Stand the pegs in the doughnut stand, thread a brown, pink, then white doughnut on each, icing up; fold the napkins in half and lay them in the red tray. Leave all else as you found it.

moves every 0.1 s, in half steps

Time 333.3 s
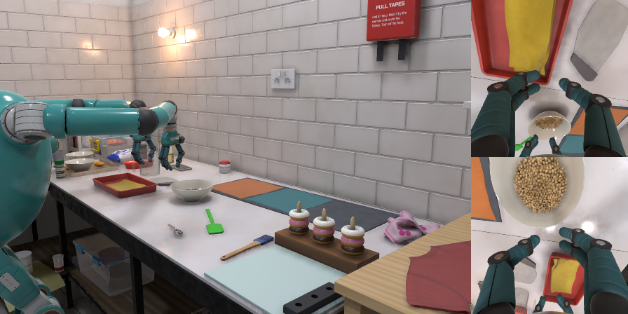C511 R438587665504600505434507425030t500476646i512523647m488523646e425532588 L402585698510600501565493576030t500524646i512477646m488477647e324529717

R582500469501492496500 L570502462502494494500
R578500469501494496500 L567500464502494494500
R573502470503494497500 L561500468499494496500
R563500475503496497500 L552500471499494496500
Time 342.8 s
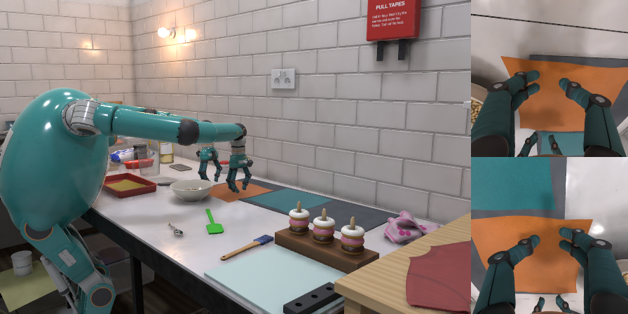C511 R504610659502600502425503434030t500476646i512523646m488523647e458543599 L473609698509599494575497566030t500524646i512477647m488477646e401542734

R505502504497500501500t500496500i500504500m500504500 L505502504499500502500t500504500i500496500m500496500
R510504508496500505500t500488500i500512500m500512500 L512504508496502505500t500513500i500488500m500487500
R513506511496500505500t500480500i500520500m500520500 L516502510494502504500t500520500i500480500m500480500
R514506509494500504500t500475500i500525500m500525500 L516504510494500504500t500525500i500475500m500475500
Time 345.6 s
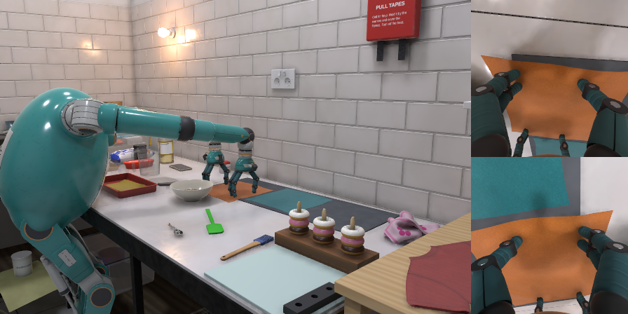C511 R509615665495600497417495445088t500448645i512553647m488553646e453542622 L479615701503599488576505565090t500554646i512447647m488448647e405544720

hold
Rt500496500
R497506497 L496504499
R493506496t500495500 L493504496
R490504492 L490504492t500499500
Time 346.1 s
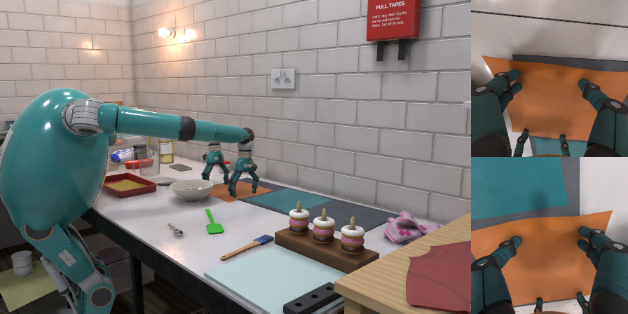C511 R508616664496600497417495445090t500446645i512553647m488553646e454542619 L478615701503599489576505565092t500556645i512447647m488448647e404544722

R487504489 L488504492
R485504489t500499501 L487504489t500497500
R485504489t500502501 L485504489t500496500
R487504489t500505501 L485504489t500495500
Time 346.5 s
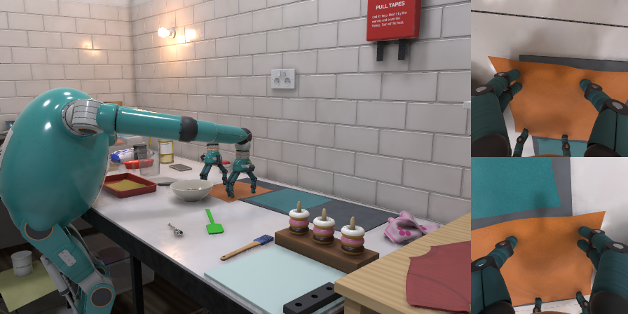C511 R506616663496600498417495445097t500439645i512553647m488553646e456542613 L476615699503599489576505565093t500558645i512447647m488448647e403545726

R489504490t500507501 L488504492t500494500
R492504491t500508501 L491504495t500493501
Rt500508501
Rt500508501 Lt500493501
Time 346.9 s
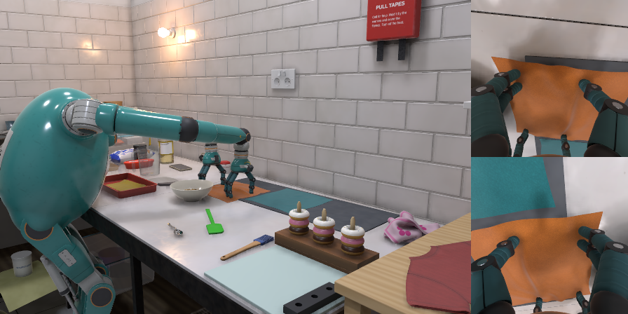C511 R504616662496600498417495444093t500443645i512553647m488553646e457542610 L475615698503599489576505565092t500556645i512447647m488448647e402545727

hold
Rt500507501
Lt500493501
L498504499499500504500
R499506497497500503500t500506500
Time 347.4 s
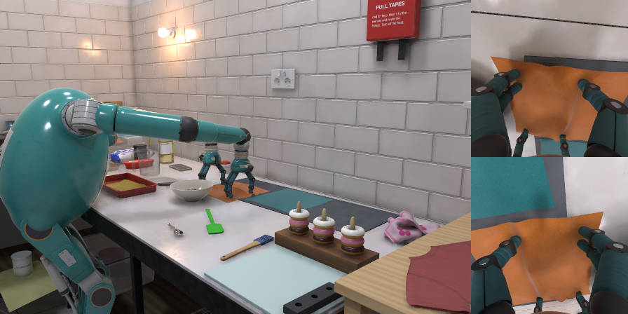C511 R505615662496600498417495445090t500446646i512553647m488553646e457542610 L475615698503599489576505565090t500554645i512447647m488448647e402545727

Rt500506500 L497504497496500505500
R499506497497500503500 L499506497
R499506497496500505500 L498506499496502505500
L498506499496502505500
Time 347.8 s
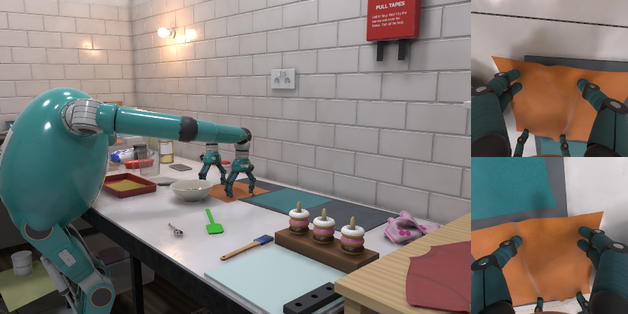C511 R505615662494600497417494445089t500447646i512553647m488553646e456542612 L475614698502599488576507565089t500554645i512447647m488448647e403545726

hold
R497508497497500503500t500504500
hold
hold
Lt500496501i500509500m500510500
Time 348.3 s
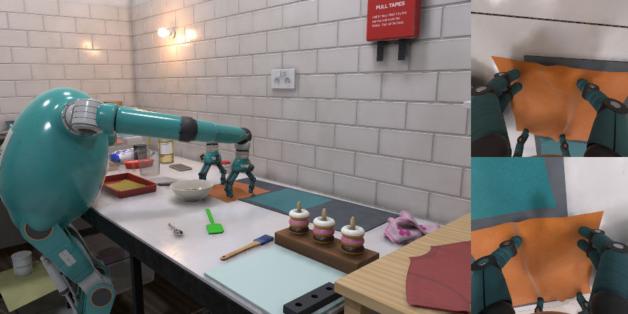C511 R505615662494600496417493445089t500447645i512553647m488553646e456542613 L475614698501599487576507565089t500553645i512447647m488448647e403545725

Rt500503500 Li500518500m500518500
Li500514502m500513502
Rt500503501 L497508497i500511502m500511502
Li500511501m500510501
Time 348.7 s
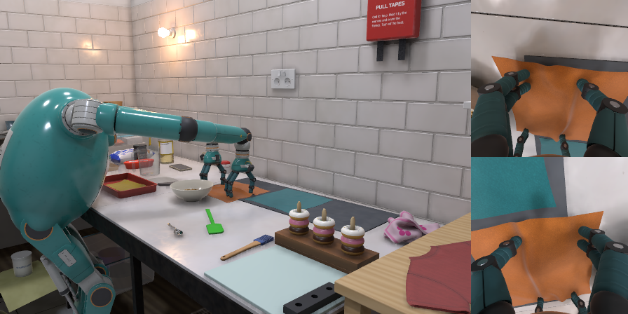C511 R505615662494600496417493445089t500447645i512553647m488553646e456542613 L475614698501599487576507565073t500553646i512462648m488462648e403545725

Rt500503501 Li500513500m500512500
Li500513500m500513500
Li500512499m500512499
Rt500502501 Li500512499m500512499
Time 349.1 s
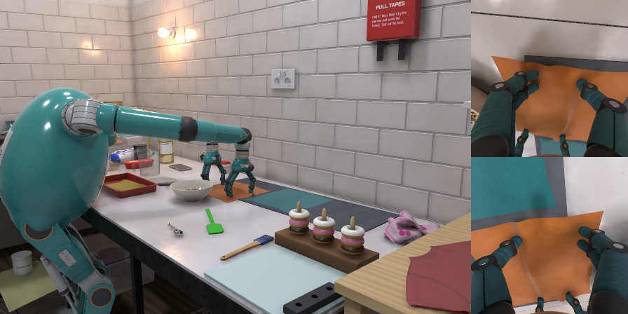C511 R505615662494600496417493445089t500447646i512553647m488553646e456542613 L475614698501599487576507565059t500553646i512477648m488477648e403545725

Li500513498m500512498
Lm500510499
Rt500502500 Li500506499
Ri500496500m500496500
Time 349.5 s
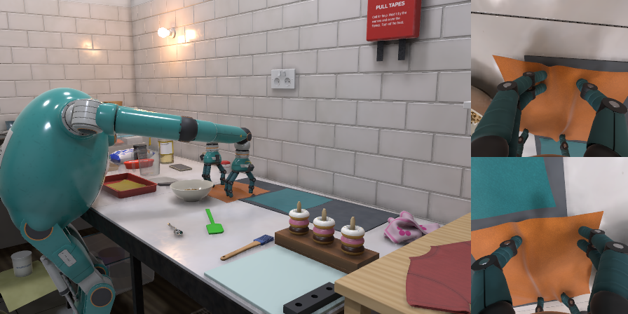C511 R505615662494600496417493445089t500447646i512553647m488553646e456542613 L475614698501599487576507565047t500553646i512489647m488489647e403545725

Ri500482500m500482500
Ri500486502m500487502
Ri500488502m500489502
Ri500489502m500490502
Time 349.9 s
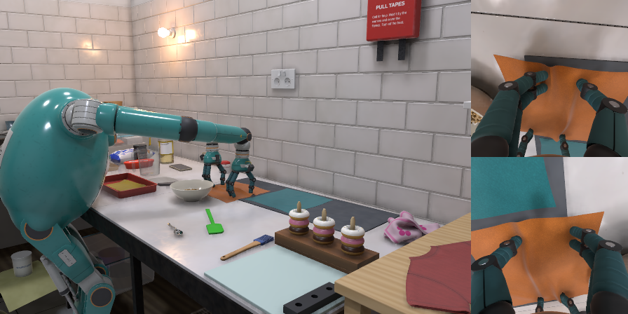C511 R505615662494600496417493445075t500447646i512539648m488540648e456542613 L475614698501599487576507565045t500552646i512490647m488490647e403545725

Ri500488501m500488501
Ri500487500m500487500
Ri500487499m500487499
Ri500487499m500487499
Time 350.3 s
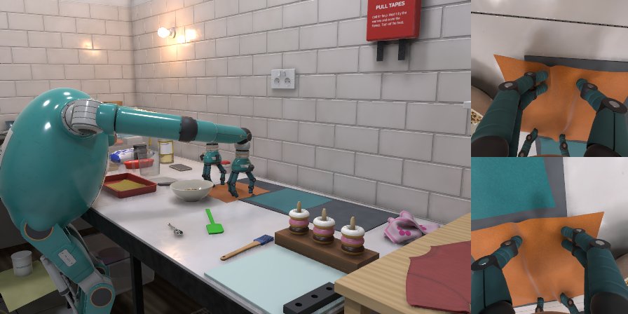C511 R505615662494600496417493445061t500447645i512524649m488525649e456542613 L475614698501599487576507565045t500552646i512490647m488490647e403545725

Ri500487498m500487499
Ri500489498m500488498
hold
hold
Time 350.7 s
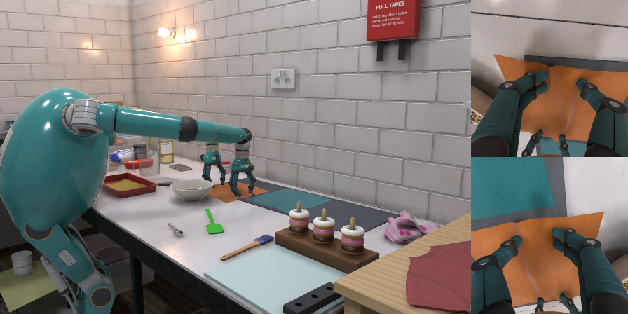C511 R505615662494600496417493445048t500447645i512512647m488512647e456542613 L475614698501599487576507565045t500552646i512490647m488490647e403545725

R499508497
L497510497
R499510497
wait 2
Lt500488500
Lt500477500
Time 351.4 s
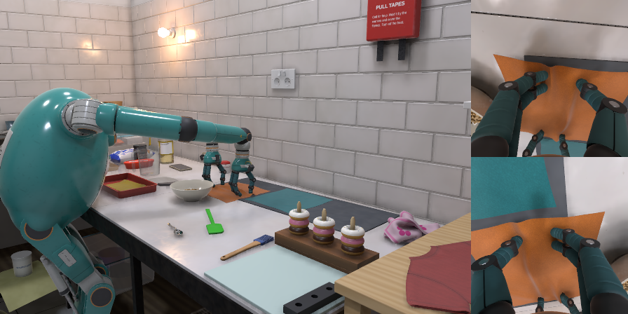C511 R505615662494600496417493445045t500448645i512510647m488510646e456542613 L475614698502599487576507565044t500551646i512490647m488490647e403545725

hold
hold
hold
Lt500491499
hold
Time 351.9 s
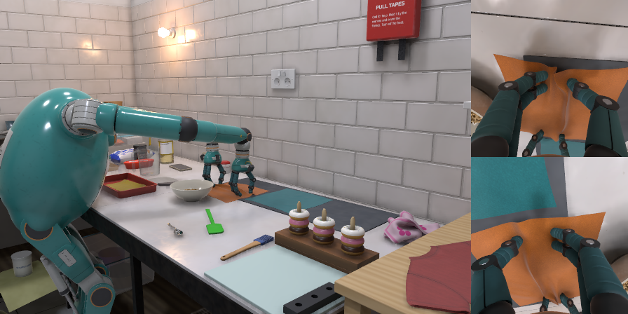C511 R505615662494600496417493445045t500448645i512510647m488510646e456542613 L475614698502599487576507565029t500536646i512490647m488490647e403545725

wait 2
Rt500522500
Rt500518502
Rt500519501
Rt500518500
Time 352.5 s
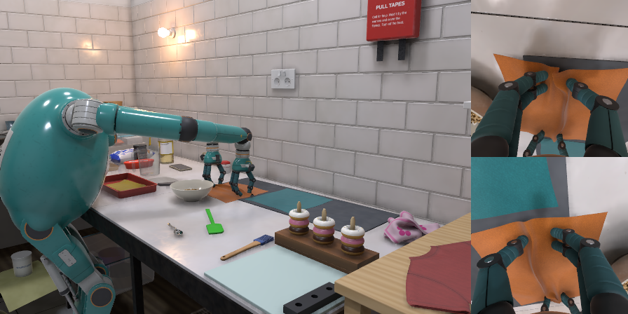C511 R505615662495600497417494445035t500458647i512510647m488510646e456542613 L476614699501599487576507565028t500535646i512490647m488490647e403545725

Rt500519500
Rt500518499
Rt500518499
Rt500518498
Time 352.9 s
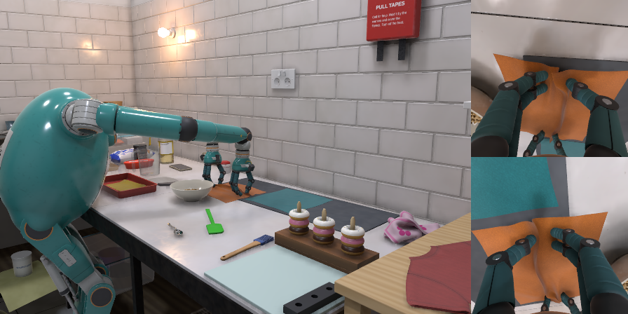C511 R505615662494600497417494445021t500471647i512510647m488510646e456542613 L475614698501599487576507564028t500535646i512490647m488490647e403545725

Rt500518498
Rt500518497
Rt500514497
hold
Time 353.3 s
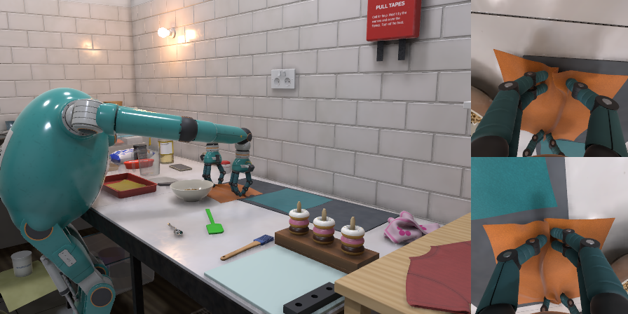C511 R505616662494600496417493445003t500489645i512510647m488510646e456542613 L475614698501599487576507565028t500535646i512490647m488490647e403545725

hold
R499506497 L497510497
hold
R501506498 L497510497
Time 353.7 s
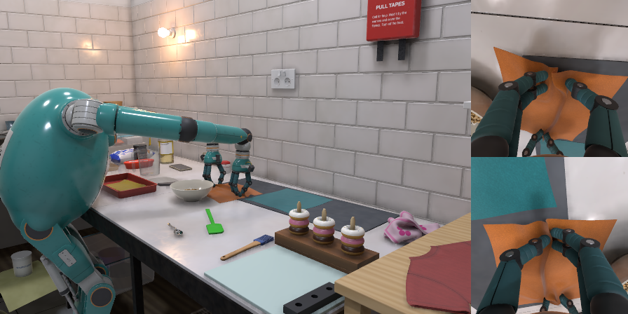C511 R505616662493600496417492445000t500493644i512510647m488510646e456542614 L476614699501599487576507565027t500534646i512490647m488490647e403545725

R502506501 L498510499
R502506501 L498512499
R504506501 L500512500
R504508501
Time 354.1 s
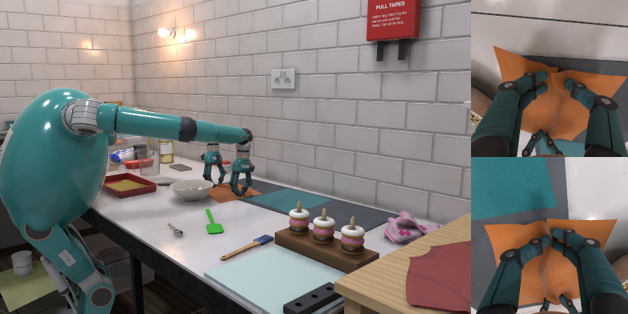C511 R505616662493600495417491445000t500494644i512511647m488510646e455542616 L476614699501599487576508564025t500532645i512489647m488490647e404545724

R504508501 L500512500
R506508502 L500512500
L500512500
L500512500
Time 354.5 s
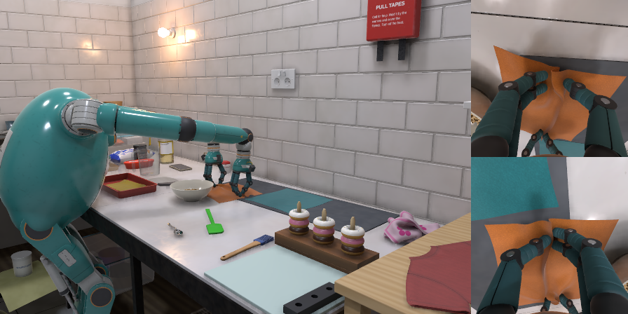C511 R505616662493600495417491445000t500494644i512512647m488510646e455543617 L476615699501599487576508564024t500531645i512490647m488490647e404545723

R504508501
hold
hold
hold
R502506501 L499510497
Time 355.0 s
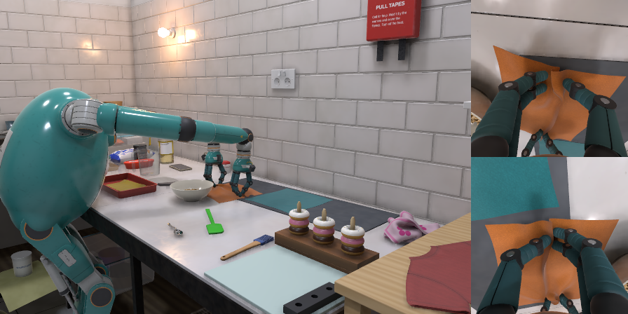C511 R506616662492600495417491445000t500494644i512513647m488510646e455543618 L477615699501599487576508564023t500530645i512490647m488489647e404545722

L499508497
L499506497
R502504501
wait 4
Lt500488502
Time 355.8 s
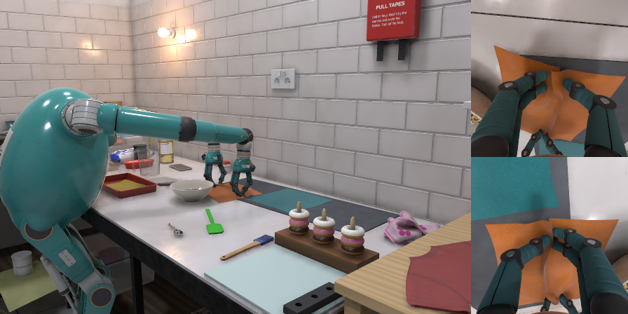C511 R506616662493600495417491445000t500494644i512512647m488510646e455542617 L477614699500599487576508564023t500530645i512490647m488489647e404544722

Lt500489502
hold
L495510496
hold
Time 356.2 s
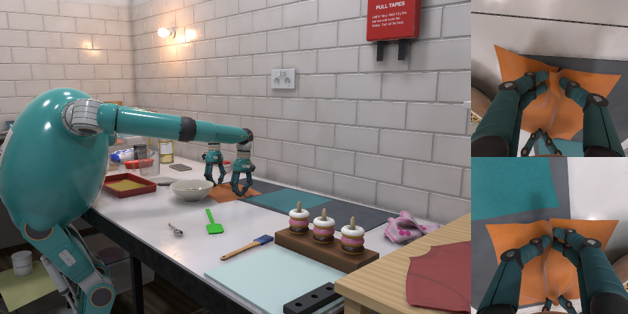C511 R506616662493600495417491445000t500494644i512512647m488510646e455542617 L477614700501599487576508565017t500524648i512490647m488490647e404544722

hold
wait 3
R500502500t500502501i500494499m500495500 L499506497t500493498i500505500m500506500
L500502500
R501502498t500502501i500494499 L500500500500500500500i500505500m500506500
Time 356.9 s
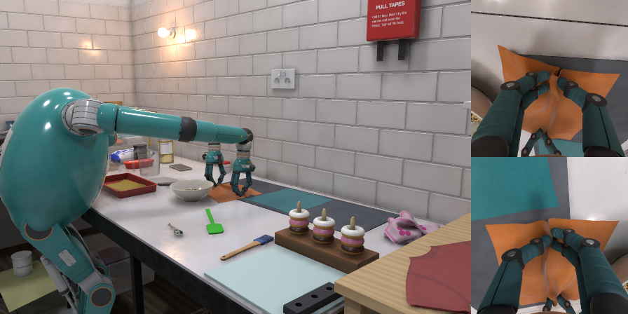C511 R506616662493600495417491445000t500495645i512509647m488508647e455542617 L477614700500599487576509564009t500519647i512493647m488494647e404544721

Rt500503501i500494500m500494500 L501500503503500497500i500506500m500506500
Rt500504500m500493499 L499504502
Rt500499500i500493499m500492499 Lt500496499i500502499m500503499
Rt500504498i500495498m500494497 L500506500t500490497i500505497m500507497
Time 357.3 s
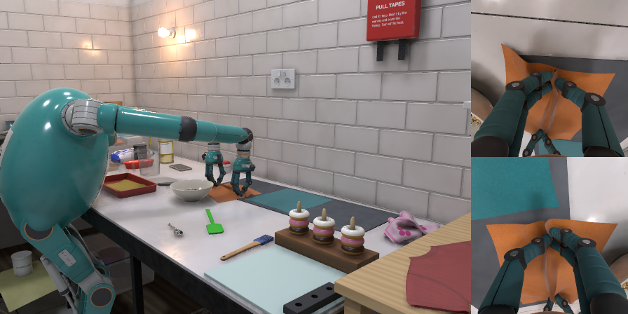C511 R506615662493600496417492445000t500495646i512507648m488507649e455542616 L477614700502599488576506564002t500517646i512497647m488498647e404544723

Rt500509496i500492496m500490496 L502506501t500485495i500508496m500510495
R500504500t500514494i500489495m500488494 Lt500487495i500509496m500510495
Rt500516492i500487494m500486493 Lt500488495i500509496m500510495
Lm500511495
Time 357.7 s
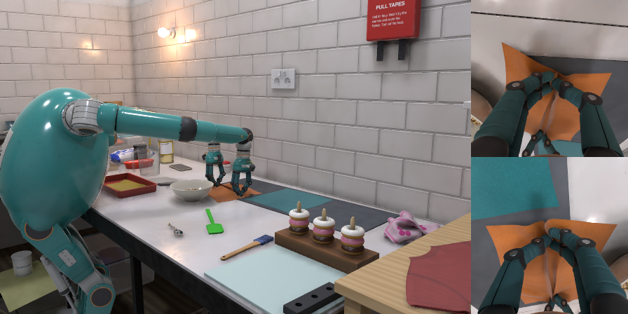C511 R506615662493600495417492445000t500495646i512506648m488506648e455542616 L477615700502599488576506564000t500512645i512499646m488499647e404544722

hold
Rt500515493
hold
L500502500
R501498498 L500498500
R501492498 L500492500
R500484500 L500486500i500508496
R500480500 L500480500
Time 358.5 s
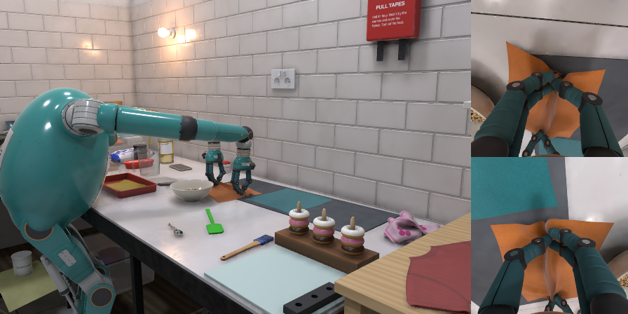C511 R506613662493600495417492445000t500496646i512506648m488506648e455541615 L477612700502599488576506564000t500512645i512500645m488499647e404543723

R500478500 L500478500
R500476500 L500476500
R500474500 L500476500
R500474500 L500476500
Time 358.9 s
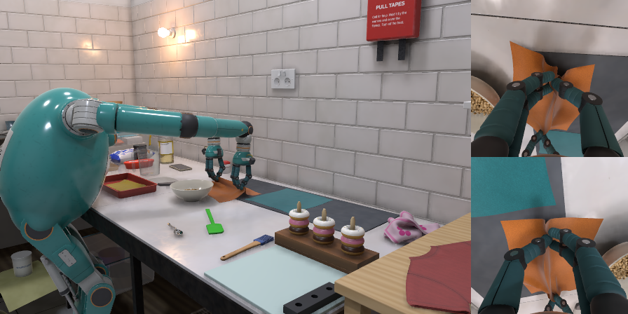C511 R506608662493600495417492445000t500496646i512506648m488506648e456539614 L477607700502599488576506564000t500511645i512500645m488499647e404541725

R498478499 L500480500
R498484499 L500484500
R500492500 L500492500
hold
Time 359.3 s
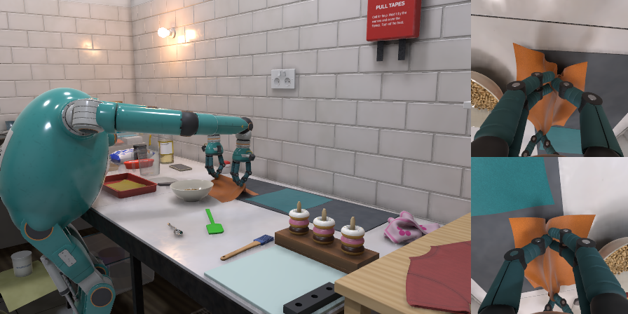C511 R506605662493600495417491445000t500496646i512506648m488506648e457537613 L477604700502599488576506564000t500511645i512500645m488499647e404539726

hold
hold
R500490500 L498490499
R500478500e503482492 L498478499502498501500
R500468500501498498500e503476486 L498468499
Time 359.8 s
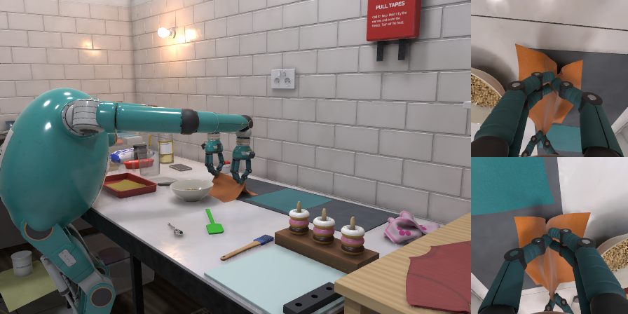C511 R506602662493600495417492445000t500496646i512506648m488506648e457535612 L477602700502599489576506565000t500511645i512500645m488499647e404538727

R499462497503498499500e506476483 L498462499504500501500
R499452497503498499500 L501452498504500499500
R499446497501498496500 L499448497506500502500
R500440500 L498442499506500502500
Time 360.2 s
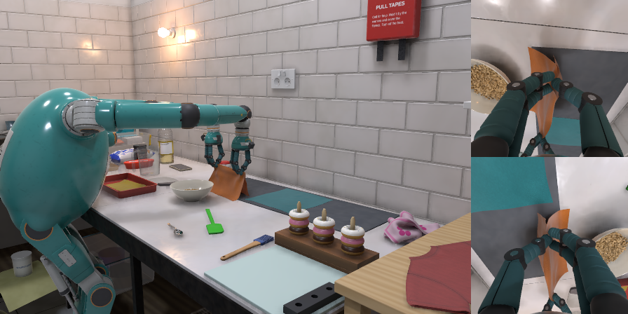C511 R506591662496600497418495443000t500496646i512506648m488506648e458529608 L477590700501600492576504565000t500511645i512500645m488499647e405532727

R500438500503500497500 L497438497
R498440499503498497500 L496440499504500501500
R498440499 L498440499506500500500
R500442500501498498500 L499440497506500500500
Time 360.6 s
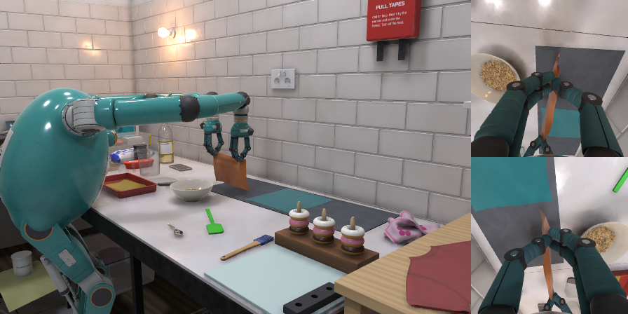C511 R505578662497600498418497443000t500496646i512506648m488506648e459523606 L476577699501600496576502565000t500511645i512500645m488499647e405525726

R501448498501498496500 L499446497506500502500
R501454498 L498454499
R499462497 L498462499504500501500
R500470500503500499500 L498470499
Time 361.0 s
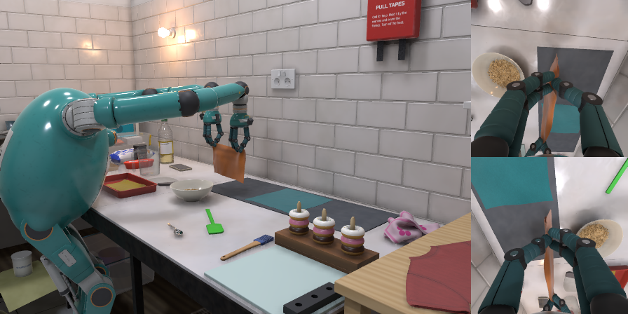C511 R505568662499600499419499442000t500496646i512506648m488506648e458518605 L476568699500600499576500565000t500511645i512500645m488499647e405519724

R500478500 L501478498
R500488500 L500488500
hold
hold
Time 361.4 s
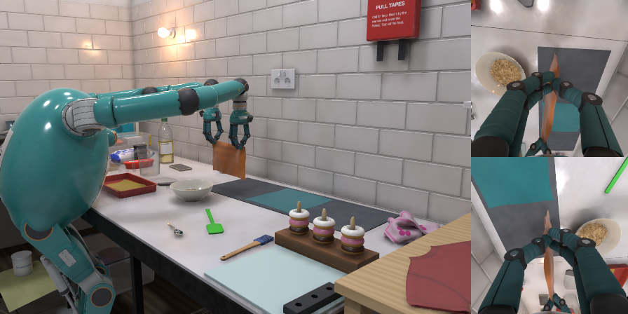C511 R505566662500600500419500442000t500496646i512506648m488506648e458517605 L476565699500600499576500565000t500511645i512500645m488499647e405517723

hold
hold
hold
hold
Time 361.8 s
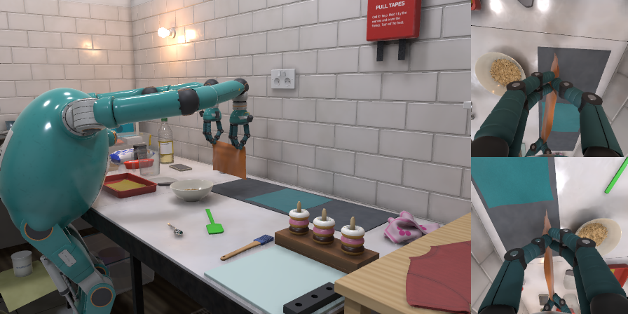C511 R505566662500600500419500442000t500496646i512506648m488506648e458517605 L476565699500600499576500565000t500511645i512500645m488499647e405517723

hold
hold
hold
hold
